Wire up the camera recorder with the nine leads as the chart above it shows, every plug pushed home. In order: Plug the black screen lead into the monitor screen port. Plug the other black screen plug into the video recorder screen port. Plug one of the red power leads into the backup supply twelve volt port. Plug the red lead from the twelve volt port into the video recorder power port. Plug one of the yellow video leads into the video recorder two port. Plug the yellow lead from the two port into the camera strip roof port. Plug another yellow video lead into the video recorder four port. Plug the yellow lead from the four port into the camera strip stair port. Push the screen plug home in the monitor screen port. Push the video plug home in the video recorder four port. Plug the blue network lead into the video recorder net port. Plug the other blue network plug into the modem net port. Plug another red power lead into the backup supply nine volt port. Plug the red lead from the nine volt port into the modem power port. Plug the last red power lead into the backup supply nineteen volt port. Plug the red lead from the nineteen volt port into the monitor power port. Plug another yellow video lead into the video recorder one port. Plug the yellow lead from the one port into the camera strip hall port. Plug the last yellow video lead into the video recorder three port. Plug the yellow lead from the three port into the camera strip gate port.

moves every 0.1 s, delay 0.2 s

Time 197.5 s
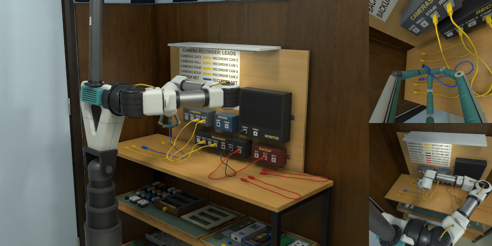C513 R480641833501570571498571430007t500486700i508502698m493502698e541583720

R535502461500524499500e505500474
R536503461500523500500e503501473
R538505461499523500500e503502472
R541508462499523500500e502504472
R543513465499523499500e502508473
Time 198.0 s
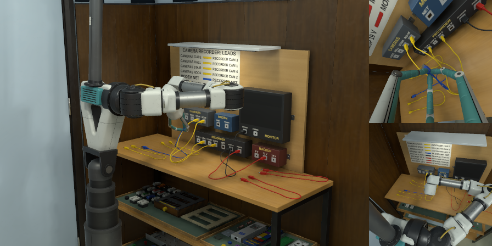C513 R500642813528570565471571436007t500486700i508502698m493502698e544582706

R544522473499522499500e501513479
R544531485500521499500e500518489
R539540503500519500500e498523507
R534543518500516500500
R529536527499510500500
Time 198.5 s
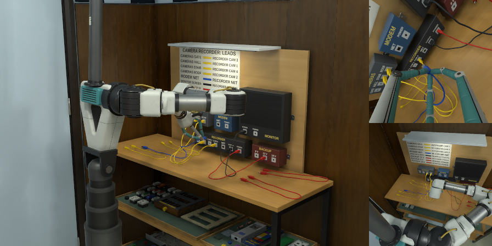C513 R522654802548571552451571449007t500486700i508502698m493502698e545588699

R527527528
R524515524500501499500
R520507520
R514502514e500499502
R508500509
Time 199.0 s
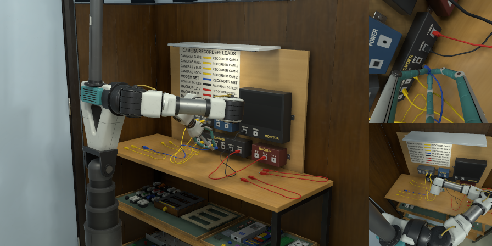C513 R534665813553571547447570453007t500486700i508502698m493502698e543595706

R504499504
R501499502
hold
hold
hold
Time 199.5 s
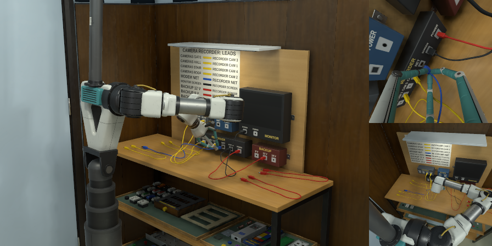C513 R537666816553571547447571453007t500486700i508502698m493502698e543594707

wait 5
R499501500501500496500
R500502500502499494500
R499502500502499494500
R500501501501499496500
R502500503
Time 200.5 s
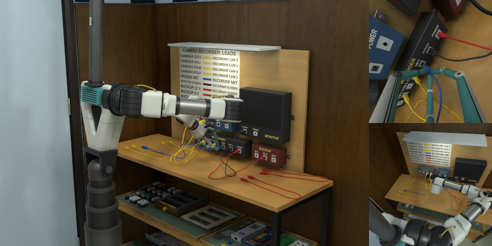C513 R537666816556567549451574454007t500486700i508502698m493502698e543595707

R506498507
R510495510499500503500
R514492513498499506500
R515491514499499506500
R515492514
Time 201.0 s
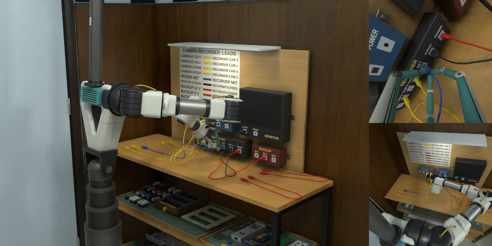C513 R539666818555568549451573453008t500486700i508505699m492504699e543595708

R513493512i491491496m509491496
R511495510i494490497m509488496
Ri492492497m509490496
Rm507492497
hold
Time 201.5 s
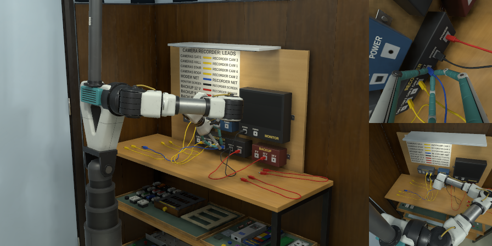C513 R542665821551572548448570451016t500486700i509512699m493512699e543593708

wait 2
R503500503i502494501m497495501
R500502500i502493501m496494501e500499498
R496503497i502492500m496493501
R493501494i503491500m495492501
R488493490i504491500m496493500
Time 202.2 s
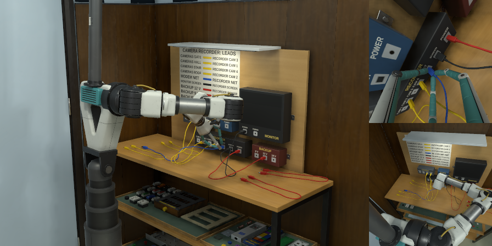C513 R542665821551571548448570451017t500486700i509513699m492513699e543593708

R483484484i503493500m499498500
R478471480500497500500i499500500m501502500
R477462478499494500500i498504500
R477452477499488500500e503473466
R477445479500484500500e502469458
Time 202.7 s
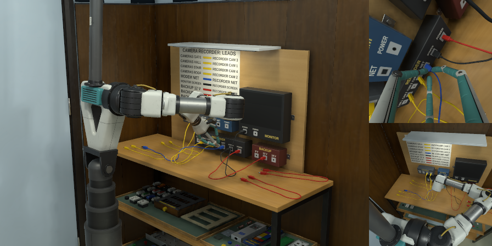C513 R537661816551570549449571452015t500486700i513502699m487505700e544591705

R472443486500480500500i500501500
R465448495500477500500
R458460508500476500500
R454471518500476500500
R453480525500476500500e499491513
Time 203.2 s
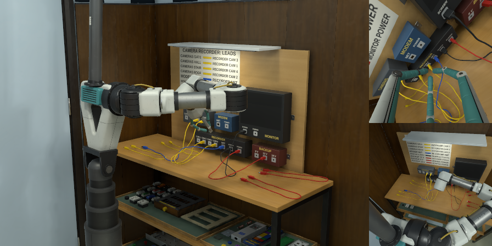C513 R525638809538570560463571440015t500486700i512507699m488507700e545579691

R454487528500476500500
R455491529500476500500
R456494529500476500500
R457496530500476500500
R458498531500476500500e498504526
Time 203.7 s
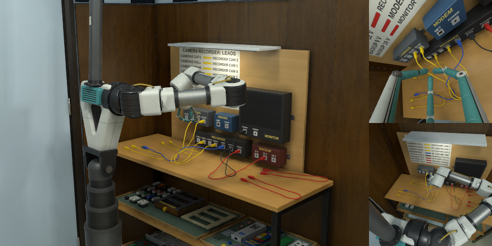C513 R502629821511571570490571430015t500486700i512507699m488507700e544576699

R458500532501476500500
R457502532501477501500
R456504533501477501500
R456506534500476500500
R455512535500476500500
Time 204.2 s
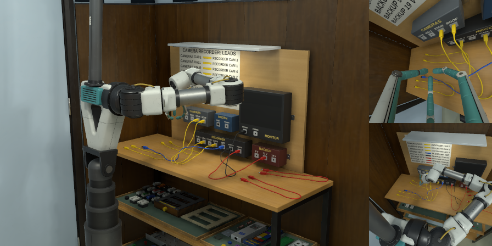C513 R483629833488571569513570430015t500486700i512507699m488507700e543577711

R455519535501476500500
R459531532501477500500
R466542528501478500500
R477553520501480500500
R487559512501482500500e486549513
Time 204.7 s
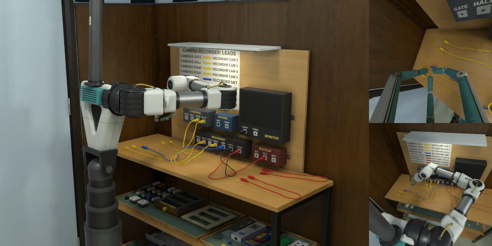C513 R463636848464571560537570439015t500486700i512507699m488507700e537588731

R493558507501488500500e489543505
R494551505e490534503
R493541506e491526503
R492531506
R493520506
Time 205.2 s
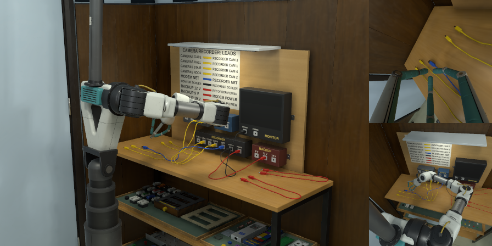C513 R455663854450571550550571450015t500486700i512507699m488507700e530609738

R495512504
R496506502
hold
hold
hold
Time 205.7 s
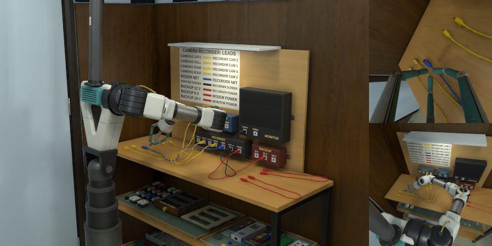C513 R453670856451571551550571450015t500486700i512507699m488507700e528612740

hold
R493504508
R487509515500499500500
R483514520
R484517519
R488516514500500500500
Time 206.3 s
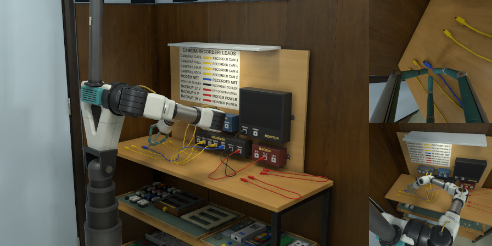C513 R451673859450571550550571450015t500486700i512507699m488507700e525614744

R491514508500500500500
R495508504
hold
Rm500502500
Ri501502501
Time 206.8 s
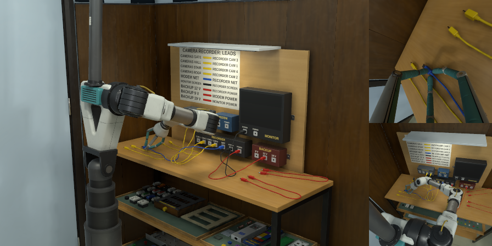C513 R447678864450571550550571450013t500486700i511505699m488505699e521618748

R498501500m500503500
Ri489495497m512495497
Ri488495496m513496496
hold
Ri491498498m509499498
hold
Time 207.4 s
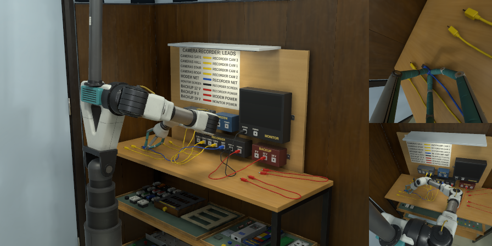C513 R447679864450571550550571450007t500486700i507503699m492503699e521618748

hold
Ri491499497
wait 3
R499490500
R499479500
R499465500500502500500
R498457499500506500500
R498447498500511500500
R499442495499516500500
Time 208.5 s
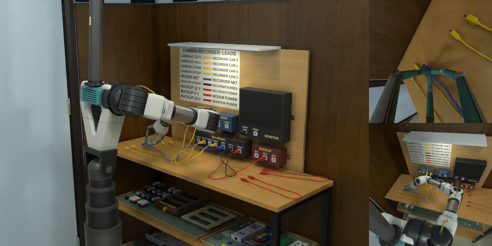C513 R447671864450571551549571450007t500486700i507503699m492503699e523612748

R509449484499520500500
R522461472499522500500
R531474463500523500500
R533481461500523500500e522470464
R532486462500523500500e518477466
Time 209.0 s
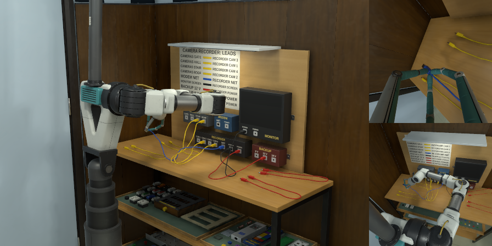C513 R451651860464571561536571439007t500486700i507503699m492503699e530594744

R531488464499524500500e514483470
R530489464499524500500e512489471
R530490465499524500500e510491474
R529491466499523500500e508493476
R529492466499523500500e507493478
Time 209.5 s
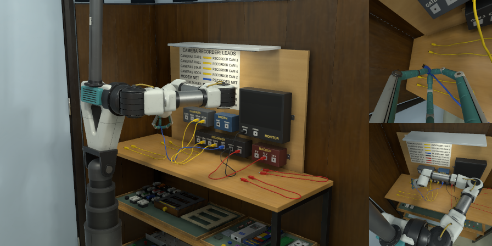C513 R469644842490570570510571430007t500486700i507503699m492503699e539584727

R529491467499523499500e506493481
R530492466499524499500e505494483
R532492467499524499500e505494483
R533492467500524499500e504494483
R535491467500524500500e504494481
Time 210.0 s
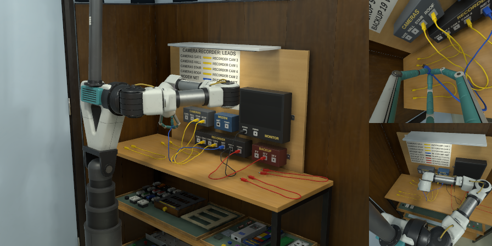C513 R485641827515571569484571431007t500486700i507503699m492503699e541581719

R537491467500524500500e504494480
R541491468499523500500e504494477
R546492472499523499500e503495478
R549494489499522499500e502498487
R549496508499520499500
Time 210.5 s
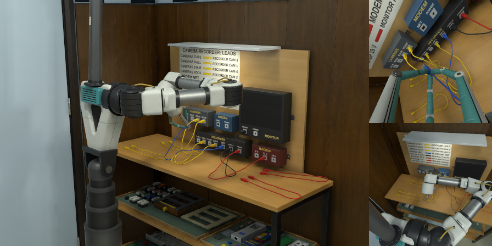C513 R504637811538571559461571441007t500486700i507503699m492503699e543578710

R544499524499514500500
R538501530
R530502528
R522502522501501499500e500502502
R514501515501500499500
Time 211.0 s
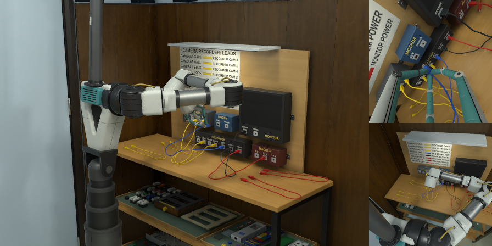C513 R524637815550572549448570450007t500486700i507503699m492503699e543579711

R508500510
R504499505
hold
hold
hold
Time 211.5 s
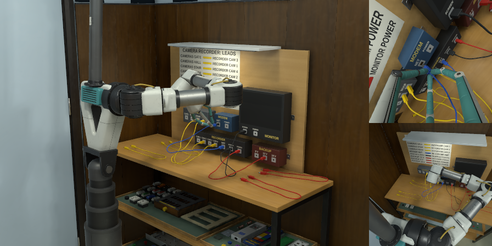C513 R531638822551571549449570451007t500486700i507503699m492503699e543579713

hold
hold
hold
hold
hold
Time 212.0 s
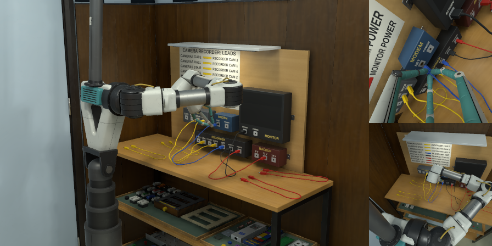C513 R531638822551571549449571451007t500486700i507503699m492503699e543579713

R500500501501500499500
R501502502503499498500
R503502504
R506500506
R510495510499500500500
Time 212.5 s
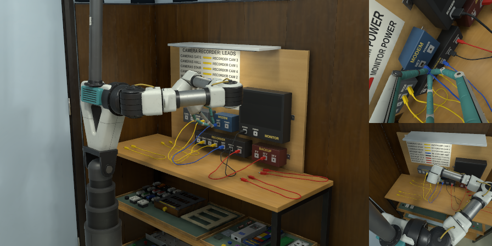C513 R532638822551569551450572452007t500486700i507503699m492503699e543580712

R512492513498501501500
R513491515
R513493514
R512495511i491491496m509491496
R508497508i491489496
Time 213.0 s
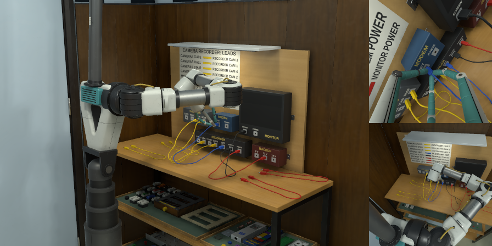C513 R536636826551571549449571451014t500486700i508510699m492510700e543580714

R507497506501500499500i492492497m507492497
Ri492491497
R506498506
hold
hold
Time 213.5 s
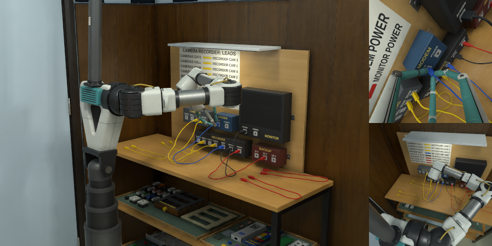C513 R537636827550572549449570450018t500486700i508514699m492514700e543579714

R502501502i496494499m504495499
R499502499i499500500m500500501
R496503497i499500500m499500500
R492502493i500501500
R486495488i500501500e500495495
R481486483i500501500m501500500
R474478477500497500500i501497500m500498500
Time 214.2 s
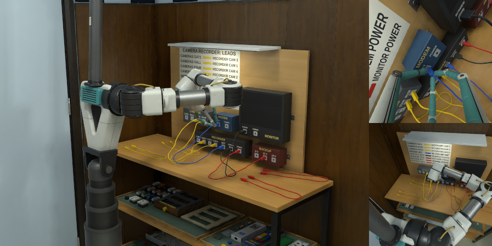C513 R535637826551571549449571451018t500486700i508514700m491514700e543580713

R471477470500493500500i502495500m498496500
R479483459500487500500i503494500m498495500
R492492448499482500500i502496500m498496500
R510504442499479500500e497507397
R523510443500477500500i500499500
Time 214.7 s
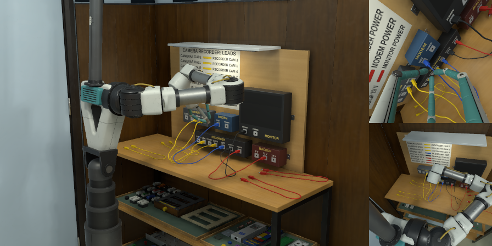C513 R526630815547570553453571448016t500486700i510510700m489510700e544576705

R530514447500477500500i500499500m500499500
R532515451500476500500
R532514455500476500500
R532514457500476500500
R533513458501477500500
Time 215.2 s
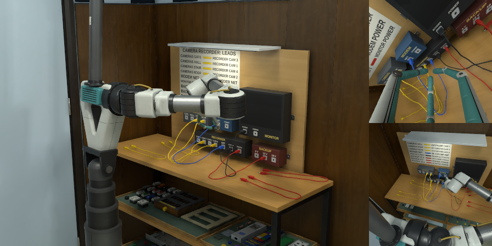C513 R535635790524571566476570433015t500486700i511507700m488507700e535582652

R534513459501477500500
R535514459501476499500
R534514460501476499500
R534514460501476499500
R534514460501476499500
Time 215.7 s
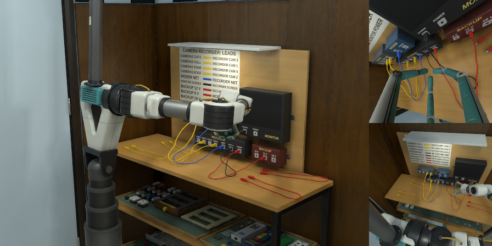C513 R548641773502571570498570429015t500486700i511507700m488507700e525585636

R534516459501476499500
R535517458501476500500
R536518456500476500500
R538520454500476499500
R538522454500478499500e519509530
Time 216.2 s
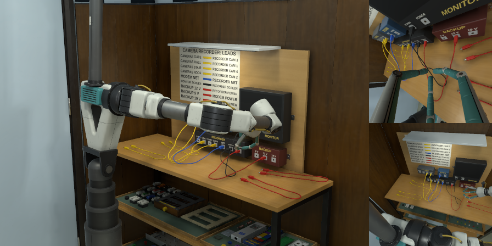C513 R562649754477571567523571433015t500486700i511507700m488507700e524587635

R536524455500481499500
R531526461499487499500
R523528469499493499500
R511528483
R501525495
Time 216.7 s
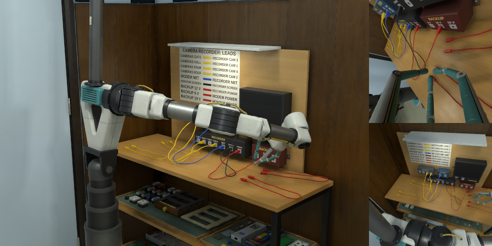C513 R579661732457570557543571445015t500486700i511507700m488507700e533592649

R496519503
R495511505
R496505503
R497502502500500500500
hold
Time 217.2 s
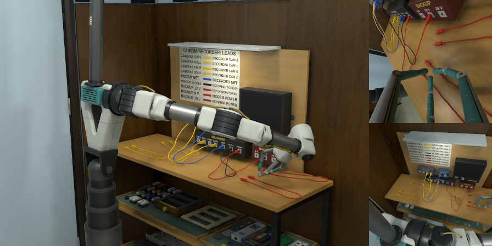C513 R581670730456571556544571445015t500486700i511507700m488507700e533595650

hold
hold
R493502508
R488506517499499500500
R484512522
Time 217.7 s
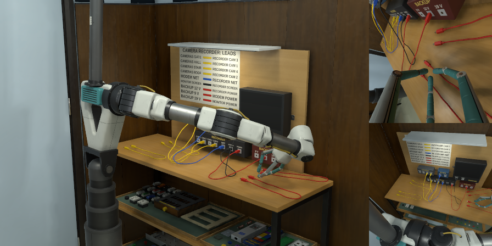C513 R580671731456570556544571445015t500486700i511507700m488507700e533596651

R485515522
R488515516
R492513510
R495507505
R496503502
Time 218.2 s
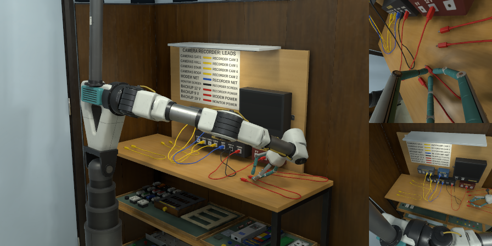C513 R575678739455571555544571445015t500486700i511507700m488507700e534598653

hold
hold
Ri488495497m512495497
Ri487495496m513495496
Ri490497497m510497497
Ri491500497m509500497
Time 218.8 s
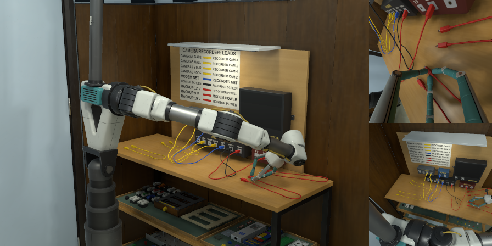C513 R575679739456571555544571445007t500486700i508503698m492503699e534598653

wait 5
R499489500
R499478500
R497465501500506499500
R494458501500512500500
R491454504500518500500
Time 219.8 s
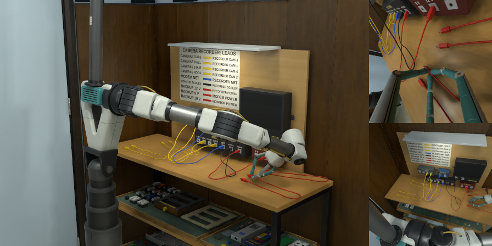C513 R575676739456571555544571445007t500486700i507503698m492503698e534597652

R488454509501521500500
R485458513501522500500
R483462516501523500500
R482466517500523500500
R482467518500523500500
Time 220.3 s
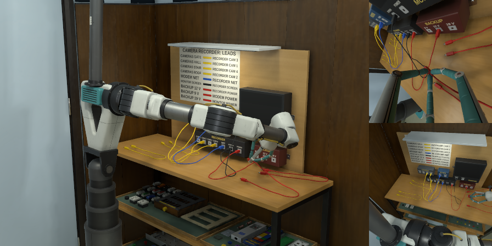C513 R572656743474571565527570434007t500486700i507503698m492503698e524588635

R482470519501523501500
R481471520501523501500
R481474522501523501500
R481476524500523500500
R481485526500523500500
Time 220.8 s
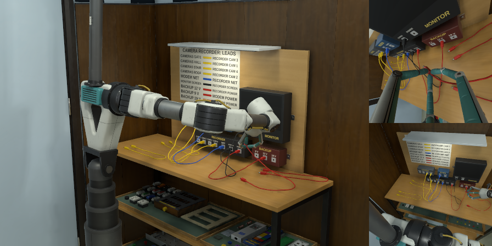C513 R566643752498571570502570429007t500486700i508503698m493503698e517584626

R483494528500524500500
R488509526500524500500
R494521521500524500500
R499531515500523500500
R502536511500523500500
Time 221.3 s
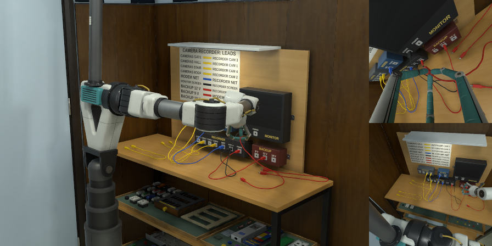C513 R561641763524571566477570433007t500486700i508503698m493503698e521584630

R505540511500524500500e521508527
R508541513500524500500e524509534
R514536518501520500500
R518531522500516500500
R520520521500510500500
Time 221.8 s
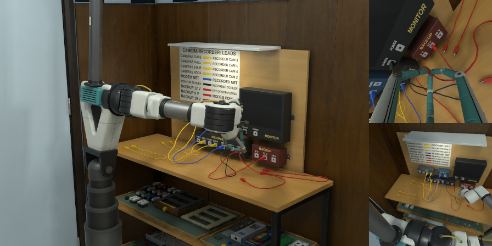C513 R565658768545571555455571445007t500486700i508503698m493503698e530588643

R518511520
R514503514
R508500509
R504499504500500499500
R501498502
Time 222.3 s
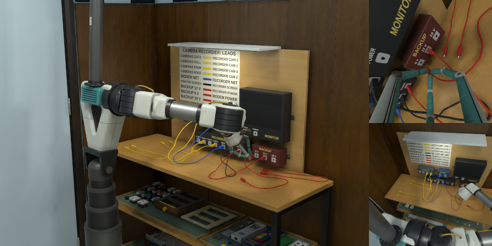C513 R574666776550571549449570451007t500486700i508503698m493503698e536591654

hold
hold
hold
R500499503498503501500
R500500505497505503500
hold
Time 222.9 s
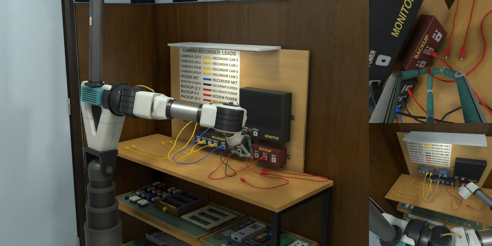C513 R575666777551571549449571451007t500486700i508503698m493503698e536592655

R500499503498502502500
R502498503499501500500
R506497507
R509496510502500498500
R511494511503500497500
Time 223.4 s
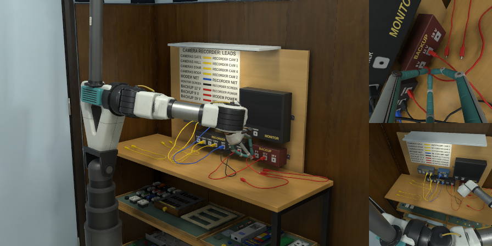C513 R576666778551574545445568451007t500486700i508503698m493503698e538592660

R512493512503500497500
R512494512i491494497m509494497
R510496511i491490496m508490496
Ri493493497m507493497
hold
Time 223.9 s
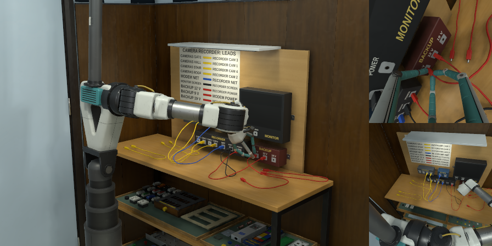C513 R579665781552572546446570452015t500486700i508511699m493512699e539593662

Rm507492498
Rm506490498
R505497505
hold
R505498505i502495501m496496501
R502499502i502494501m496495501e499498497
R498501499i503493501m496494501e498499494
